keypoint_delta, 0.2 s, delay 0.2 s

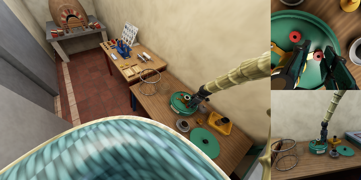R 538 776 415, 0 100 0, -56 0 -83, 31. Base. Camera 1621, 0 79 61, 100 0 0

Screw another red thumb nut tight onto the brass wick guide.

R528494513456499506544499493 B500500500
